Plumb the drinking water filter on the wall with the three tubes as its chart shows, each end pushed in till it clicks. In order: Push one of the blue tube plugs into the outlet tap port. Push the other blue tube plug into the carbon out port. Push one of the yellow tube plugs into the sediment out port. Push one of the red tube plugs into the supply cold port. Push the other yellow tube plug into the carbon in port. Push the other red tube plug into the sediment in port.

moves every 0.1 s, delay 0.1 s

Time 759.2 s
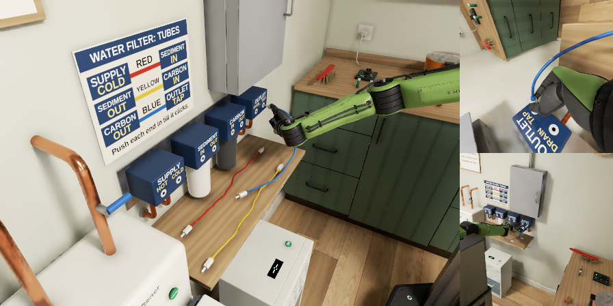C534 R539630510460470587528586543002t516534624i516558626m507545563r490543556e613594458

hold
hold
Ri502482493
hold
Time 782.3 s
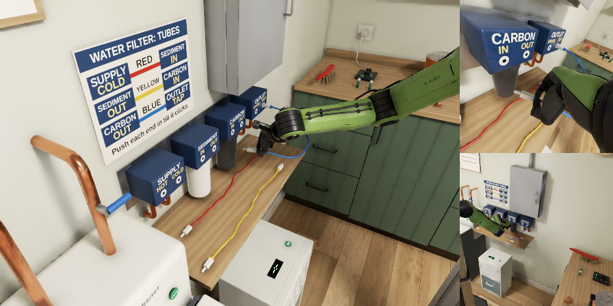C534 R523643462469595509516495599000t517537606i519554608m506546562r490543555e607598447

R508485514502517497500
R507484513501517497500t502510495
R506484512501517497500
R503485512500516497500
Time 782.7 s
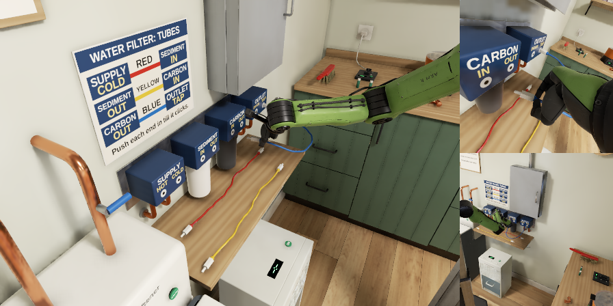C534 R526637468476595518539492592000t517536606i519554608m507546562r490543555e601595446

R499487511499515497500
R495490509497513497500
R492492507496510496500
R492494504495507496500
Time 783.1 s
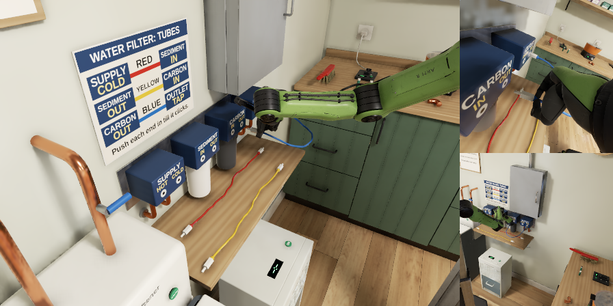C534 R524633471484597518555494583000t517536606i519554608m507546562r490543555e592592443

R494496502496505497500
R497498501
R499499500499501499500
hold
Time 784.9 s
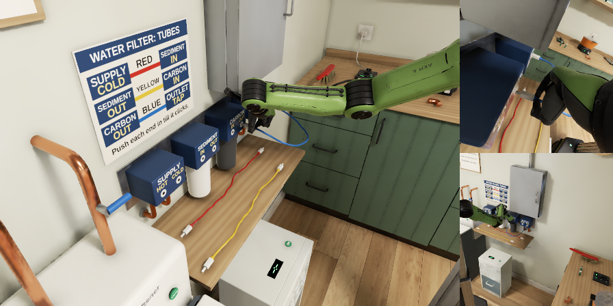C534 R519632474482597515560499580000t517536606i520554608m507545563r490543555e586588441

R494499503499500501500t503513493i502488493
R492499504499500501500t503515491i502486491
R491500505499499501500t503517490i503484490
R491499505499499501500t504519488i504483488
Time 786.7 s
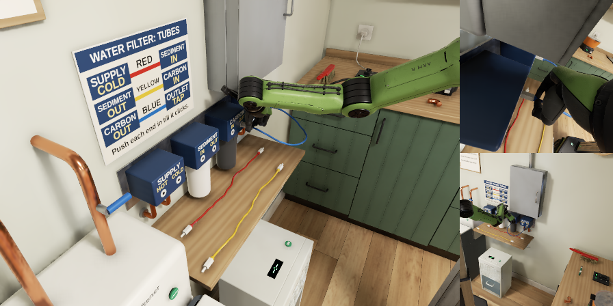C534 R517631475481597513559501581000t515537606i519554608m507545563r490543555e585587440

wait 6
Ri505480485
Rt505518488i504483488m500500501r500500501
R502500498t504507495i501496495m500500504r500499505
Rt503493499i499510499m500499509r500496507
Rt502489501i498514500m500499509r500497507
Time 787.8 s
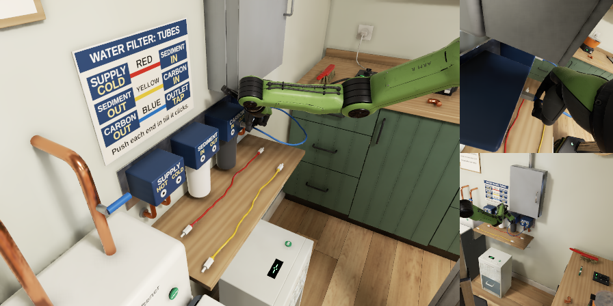C534 R517631475481597513559501581000t516537606i519555607m507544566r490542558e585587440

R502499499t501489502i498515501r500499506
R501498499501500500500t500493501i499507501
R502493498503498501500t500498500i500501500m500500502
R502488496504494502500
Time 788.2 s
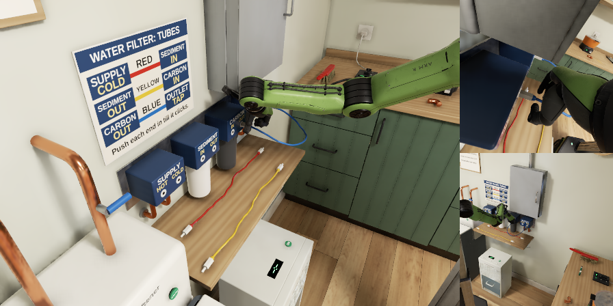C534 R517631475481597514559500581016t517526607i517569607m507543573r490540566e586588441

R501485487505489503500
R499486477504483503500
R492494465500477502500
R484503457497473500500
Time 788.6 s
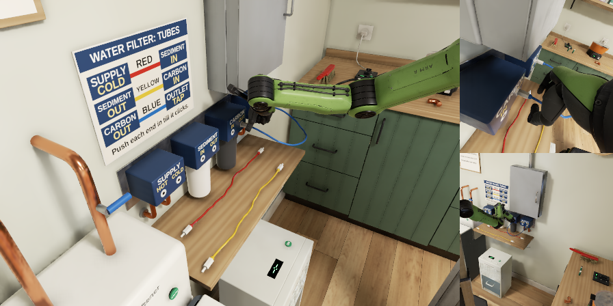C534 R517625466473595514539497592015t517526607i517568607m507543575r490540566e593591444

R479513449494471500500
R477519445494471501500
R477523443493471502500
R477524442493471503500
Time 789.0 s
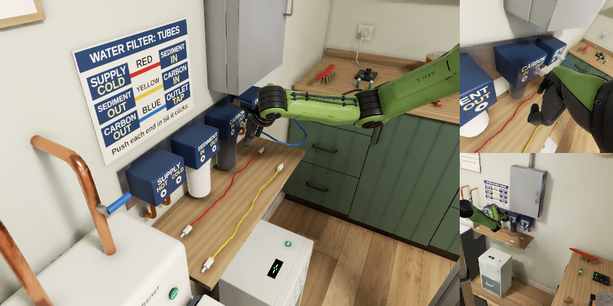C534 R509631447471596497504504600015t517526607i517568607m507543575r490540566e595598437

R477525441494472504500
R478527442494473504500
R478528442495473504500
R478529441496474505500
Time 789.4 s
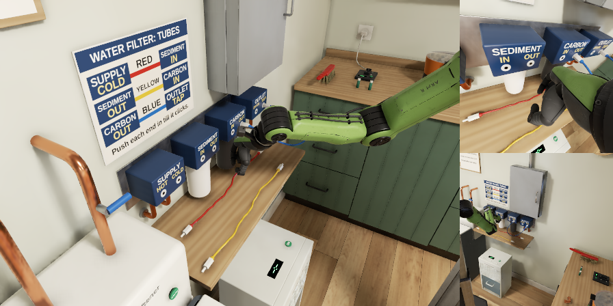C534 R500641423471593478465511593015t517526607i517568607m507543575r490540566e596605425

R480529441497474506500
R481530440498475506500
R482529443499476507500
R483529446501477508500
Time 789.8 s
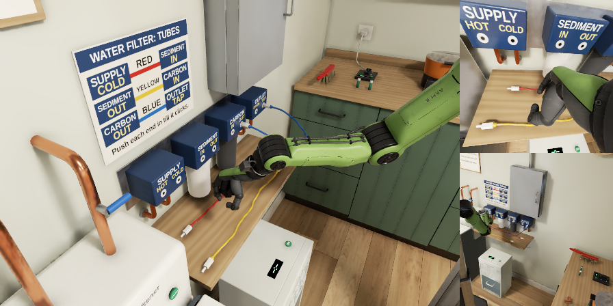C534 R493652398475590465433510573015t517526607i517568607m507543575r490540566e594609411

R487529453502479507500
R489526462503483507500
R492523475502489505500
R496520487501494503500
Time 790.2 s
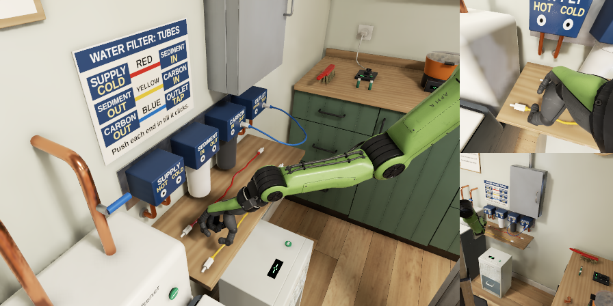C534 R487663380477589461415501552015t517526607i517568607m507543575r490540566e591608401

R498512495
hold
R500500500500500500500
hold
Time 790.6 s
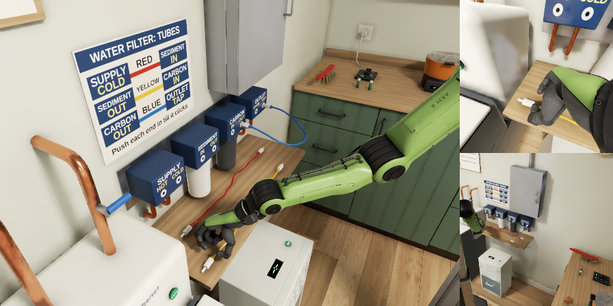C534 R487668378477589461413499549015t517526607i517568607m507543575r490540566e590608399

R500500500
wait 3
R499506500
R498512500
R499516500
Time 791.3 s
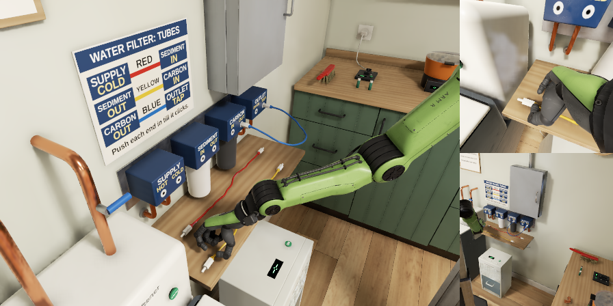C534 R486670378477589460413500549015t517526607i517568607m507543575r490540566e589607399

R500516500500500500500
R501513500
R501509500500500500500
R501505500
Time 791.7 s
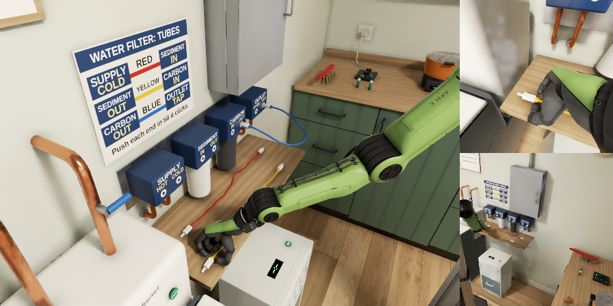C534 R486675378478589460413500549015t517526606i517568607m507543575r490540566e586605397

hold
hold
R500502501t500504500i500496500
hold
Rt500504500i500496500
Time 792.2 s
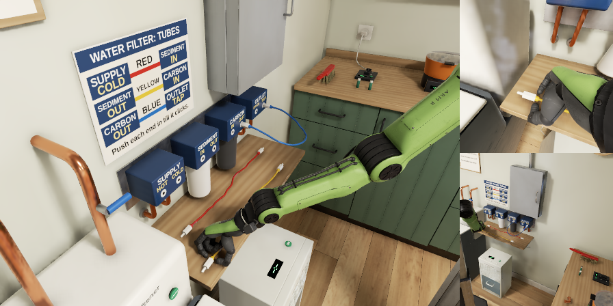C534 R486676378478589460413500549011t518528606i517565607m507543575r490540566e586605397

Rt500503500i501496500
Ri501496501
Ri501496501
Rt499502500i500496500
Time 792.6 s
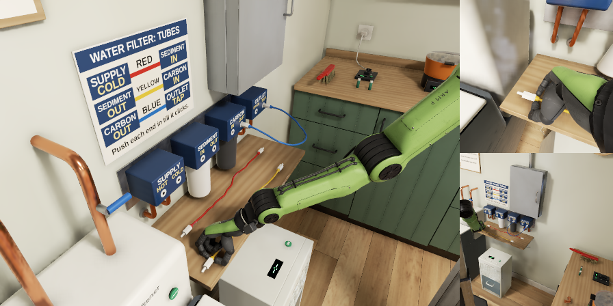C534 R486676378477589460413500549006t518531606i519561608m507543575r490540566e586605397

Rt500503500i500495500
Rt500503500i500495500
Rt500504500i501495500
Rt500502499i500498499
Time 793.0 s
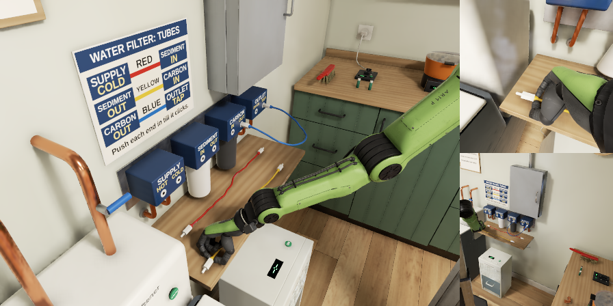C534 R486676378477589460413500549001t518534606i519556608m507543575r490540566e586605397

Rt501509495i502491494m500500497r500500498
Rt502516490i503485489r500500497
Rt502518489i504484488m500500497r500500497
Rt502519489i503484490m500500497r500500497
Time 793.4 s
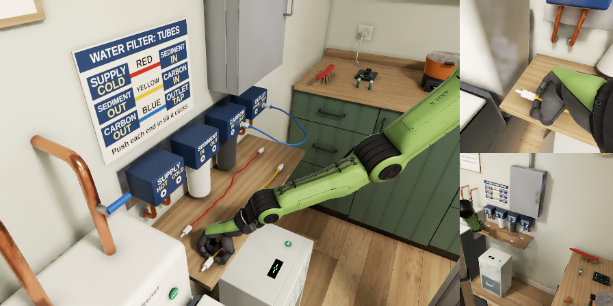C534 R486676378478589460413500549000t518535605i519554605m507543572r490540563e586605397

Rt501515493i502488494m500500497r500500497
Rt500510496i501491497m500500497r500500497
Rm500500497r500501497
Rt501513493i502488494m500500497r500501497
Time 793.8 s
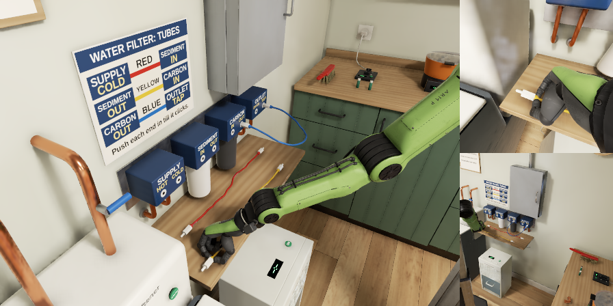C534 R486676378478589460413500549000t518536606i519554607m507544568r490540559e586605397

R500501500t501516491i503486491m500500497
R500498500t502518490i503484490m500500497r500501498
R499493500t502519488i503483488
R499487502500501500500t502517490i503484490m500501498r500501499
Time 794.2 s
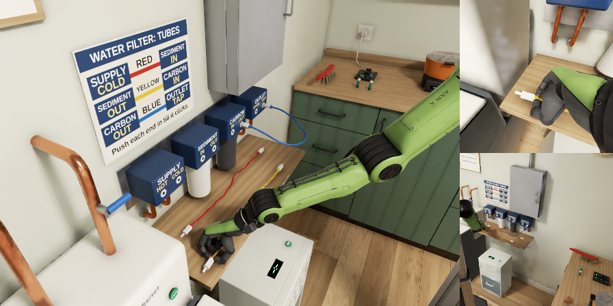C534 R486675378478589460413500549000t518536606i519554607m507544564r490542556e587606397

R499483503499503499500t501513493i502488493m500501498r500501499
R501479506498506497500t501509496i501492496r500501499
R502476509497508496500m500501499r500501499
R504478513496511495500t501510495i502490495
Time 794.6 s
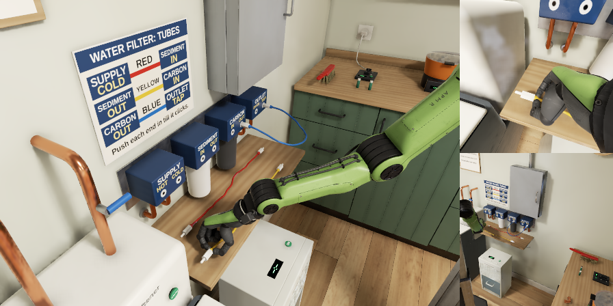C534 R487665381478589459418505557000t517536606i519554607m507545562r490543555e589607400

R504480515495513494500t501510495i502491496
R504482517495514494500
R505484518496514494500i501491495m500500501
R507485519496515494500
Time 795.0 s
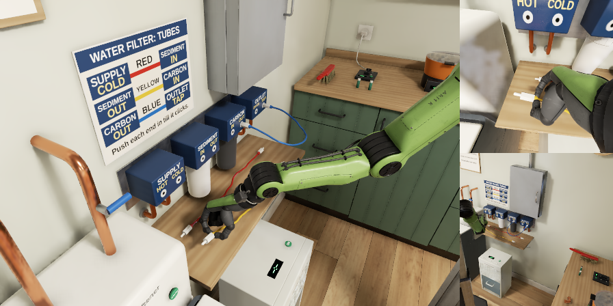C534 R489658389477588458432516571000t517536606i519554608m507545562r490543555e590607405

R507485519497515494500
R508485520497515494500
R508485520498515494500
R509487520498515495500
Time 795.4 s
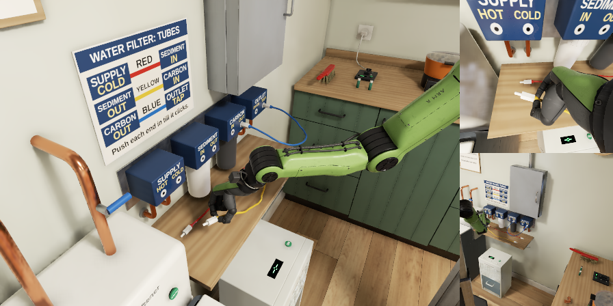C534 R492653396475588459448523582000t517536606i519554608m507545563r490543555e590607409

R508487520498515495500
R509488520498516495500
R508488520499516495500
R509489520499515495500
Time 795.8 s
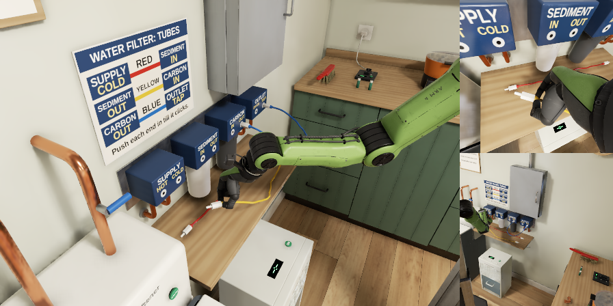C534 R495648404472589463470528591000t517536606i519554608m507545563r490543555e589605413

R509489519500515495500
R509489519500516496500
R508488519500516496500
R508489519500516496500
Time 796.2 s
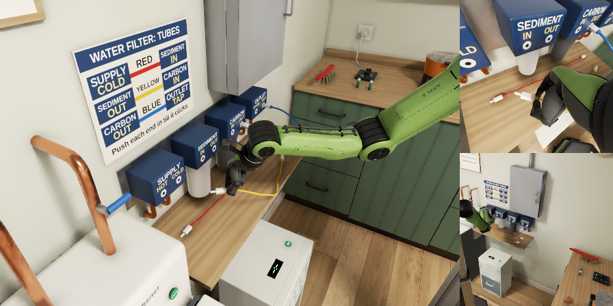C534 R498644412470590469492530595000t517536606i519554608m507545563r490543555e588603416

R508489520501516496500
R508490519501516496500
R508489519501516496500
R507489518501516496500
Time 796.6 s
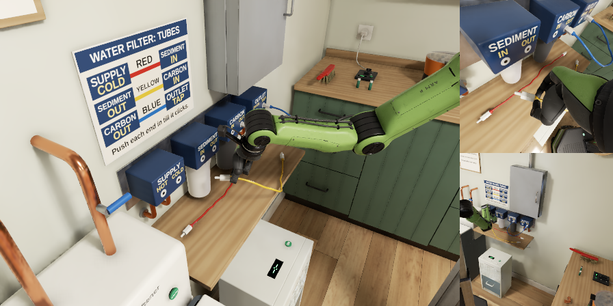C534 R502639422469592478519529594000t517536606i519554608m507545563r490543555e585600418

R506490517501516497500
R505490516501516497500
R505491516501516497500
R502491515500516496500
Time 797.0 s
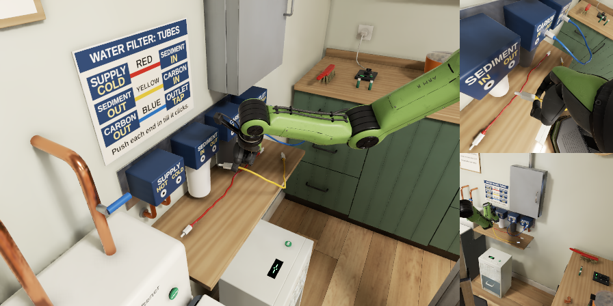C534 R503635428468594485538527588000t517536606i519554608m507545563r490543555e582597420

R499492515500514496500
R495493513499511496500
R494495511499508496500
R494496507498505497500
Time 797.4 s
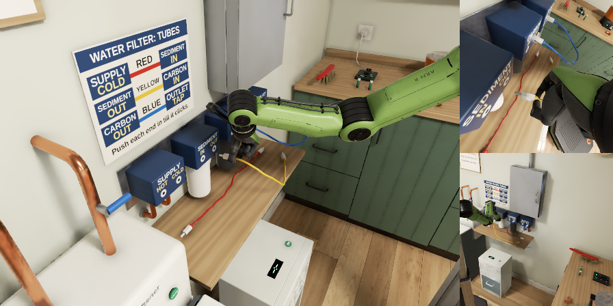C534 R502633433471595488554526580000t517536606i519554608m507545563r490543555e575591419

R495497505
hold
R500499501500500500500
hold
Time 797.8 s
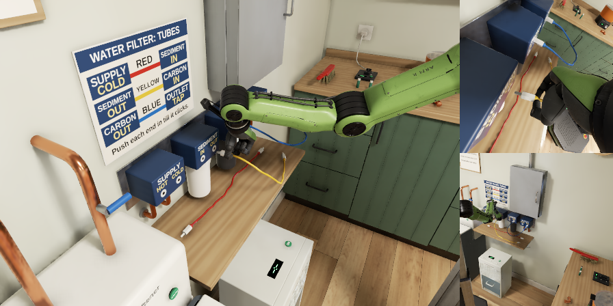C534 R501632434472595488556526579000t517536606i519554608m507545563r490543555e573588419

R500500499
hold
hold
R500500500
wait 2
R499499501501502502500
R498499502501504504500t502511494i502490494r500500501
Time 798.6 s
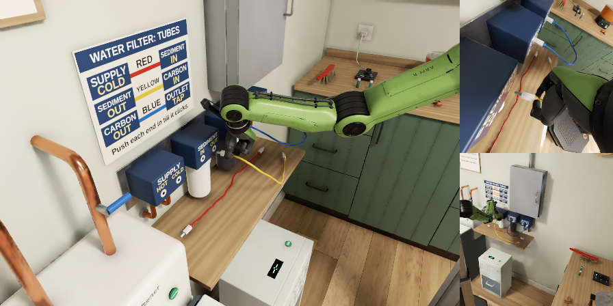C534 R500632434471595488556527578000t517536606i519554608m507545563r490543555e573588419

R498500503502505505500
R498500503501505505500
R497499503
R495499503
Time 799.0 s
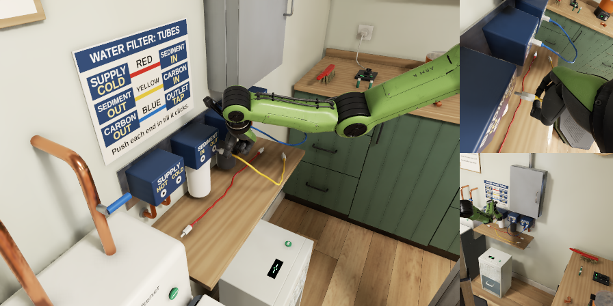C534 R499632436465593492559529575000t517536606i520554608m507545563r490543556e574589420

R495500503
R495500502499500501500
R495500503
R494499503
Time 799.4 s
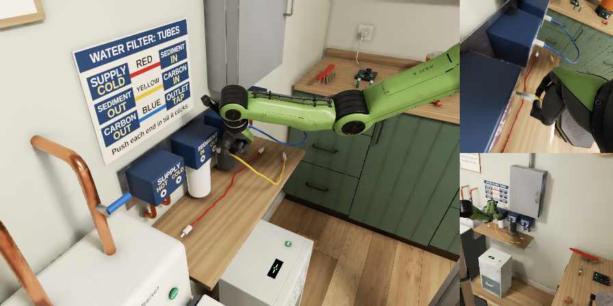C534 R497632437464593491559530575000t517536606i520554608m507545563r490543556e572587419

R494499504499500501500t502512494i501489494
R492499504t503514492i502487492
R492500505499500501500t503516490i502485490
R490498505t504518489i502483488
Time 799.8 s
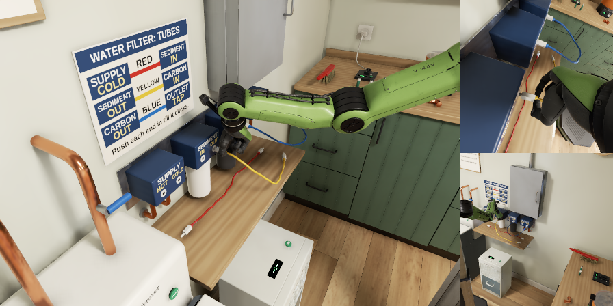C534 R495632438464593490559531575000t516536606i519554608m507545563r490543556e571585419

R490499506499500501500t504520488i504481487
R489499507t505521486i505480485
R490500506499500501500
R491499506
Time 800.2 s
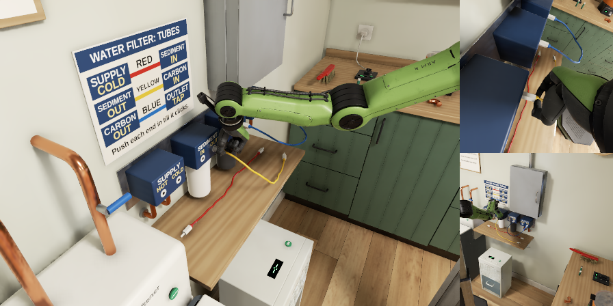C534 R494632438463592489559532574000t515537606i519554607m507545563r490543556e569583418

R494499504500499501500i505480486
R498500502501499500500
R501500500
R503500499501500499500
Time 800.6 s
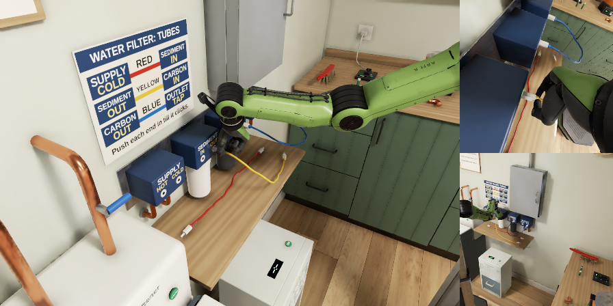C534 R494632438463592490559532574000t516537606i519554607m507545563r490543556e571585419

R503500499
R503500499t504520488i504481487
Rt504520487
Rt505522486i505480486
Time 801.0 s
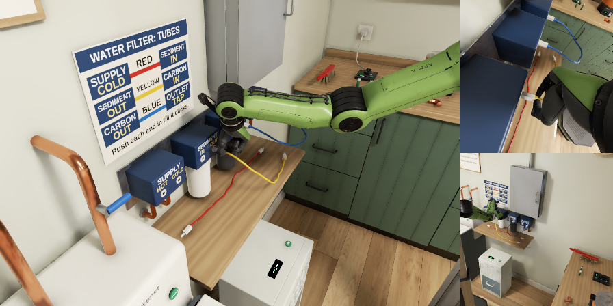C534 R495632438463593490559531574000t516537606i519554608m507545563r490543556e571585419

R501499500500500500500
hold
hold
hold
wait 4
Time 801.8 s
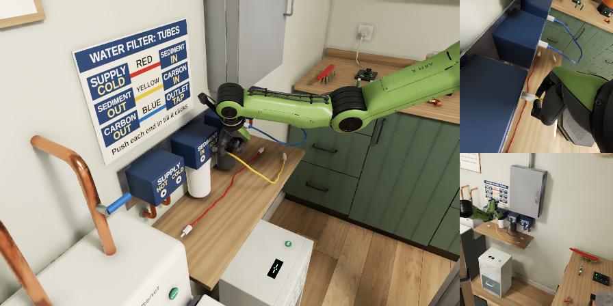C534 R495632438463593490559531574000t516537606i519554608m507545563r490543556e571585419

Ri505480485
R501500499t504519488i504483488m500499501r500499501
R502500499t502508495i501496495m500500502r500498504
Rt502494501i499510500m500497507r500497507
Rt501491499i498514500m500499506r500499505
R502499499t500489501i498515501r500499506
R502497499500500500500i499507501m499501506
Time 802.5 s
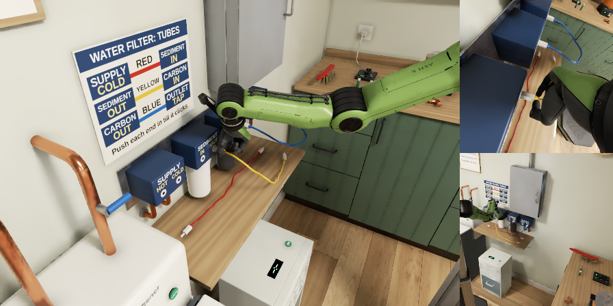C534 R495632438464593491559531575009t517530606i518565608m507543569r490541563e571586419

R506490499501500499500t500497501i500501500
R510482499502500499500
R511477499505498503500t500501500
R511476497506494508500
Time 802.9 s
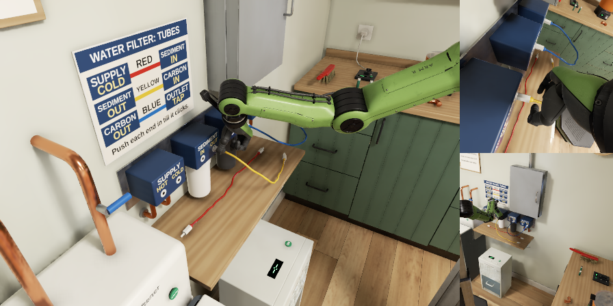C534 R498627438464593493559529575016t517525607i517569608m506544574r490540566e574588422

R511477492508489513500
R511478485508483515500
R510483476507477513500
R508489467505473509500
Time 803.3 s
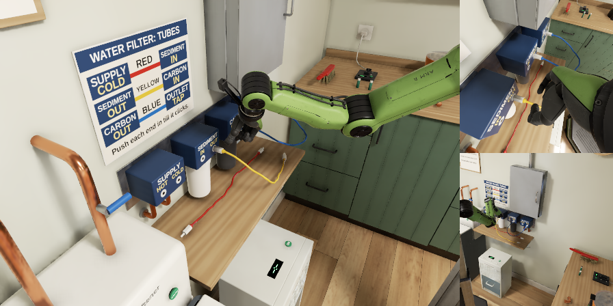C534 R502617434449586494539529588015t517526607i517568608m506544574r490540566e586596428

R507495461504471507500
R506497457504471507500
R507499455503470508500
R508499453503470509500
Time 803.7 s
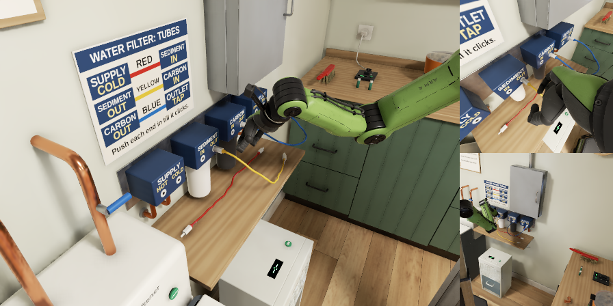C534 R505614418445581478497525597015t517526607i517568608m506544574r490540566e595603428

R509500452503471509500
R509500451503471509500
R510501449504471509500
R511501447504471510500
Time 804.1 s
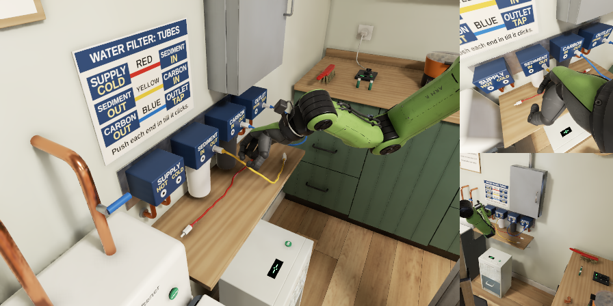C534 R509614398448575460455517588015t517526607i517568608m506544574r490540566e605610425

R512502446505471511500
R513501446505473512500
R513501448505475512500
R512501452505479512500
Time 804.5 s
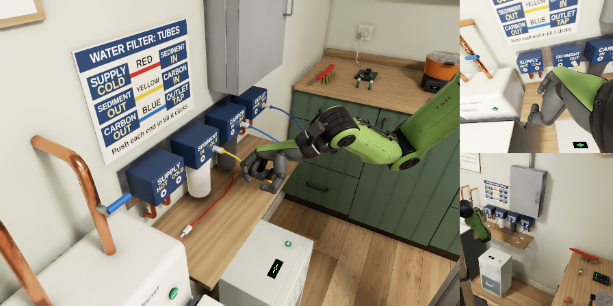C534 R514614376456571446423501564015t517526607i517568608m506544574r490540566e614617414

R511502458504483511500
R509501466503487509500
R506501479502493505500
R502501492501497502500
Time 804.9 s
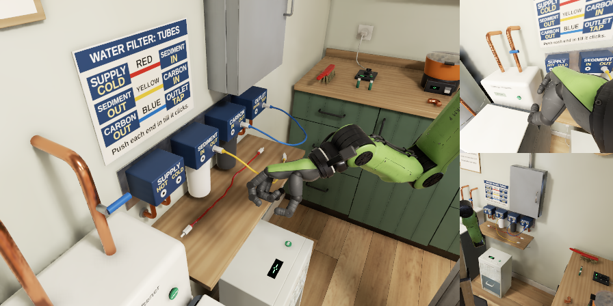C534 R518614360458569441412486545015t517526607i517568608m506544574r490540566e621620404

hold
hold
R501500499 B501500499
B506500490
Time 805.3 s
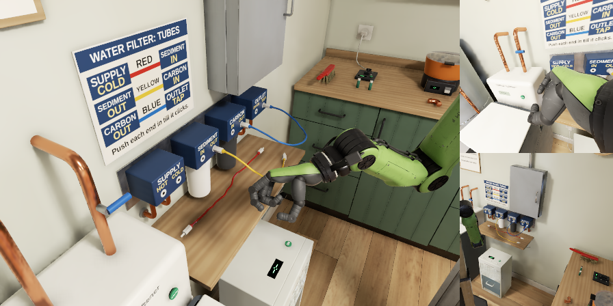C534 R519614360458569441412485544015t517526607i517568608m506544574r490540566e621620404

B515500474
R498500501 B526499456
B535498442
B540498434
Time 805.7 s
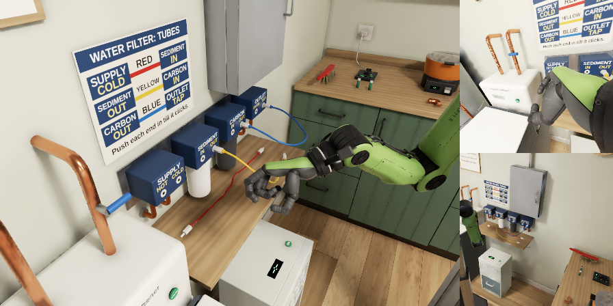C534 R513614370453569444416485552015t517526607i517568608m506544574r490540566e617620407

R499501500 B540498434
B537498439
B530498450
B521499466
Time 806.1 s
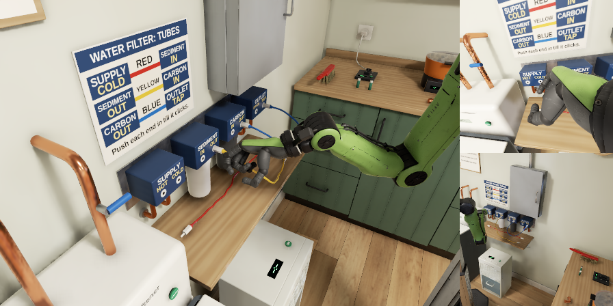C534 R501614395444569454426485566015t517526607i517568608m506544574r490540566e611620411

R501499500 B509500485
R501499498
hold
hold
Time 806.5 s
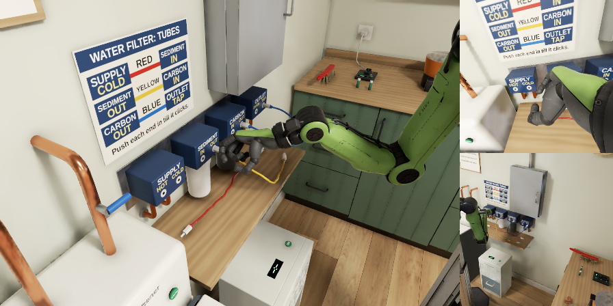C534 R499614400442569456429485569015t517526607i517568608m506544574r490540566e610620411

R499500501
hold
hold
hold
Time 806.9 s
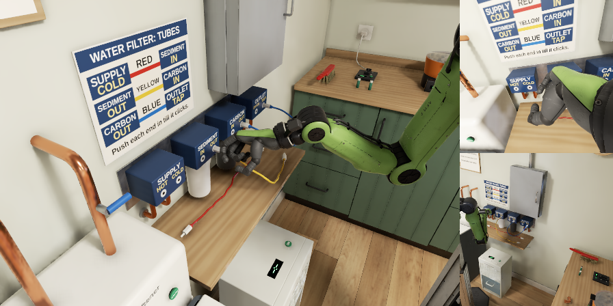C534 R499614400442569456429485569015t517526607i517568608m506544574r490540566e610620411

hold
hold
hold
R495510501501500498500
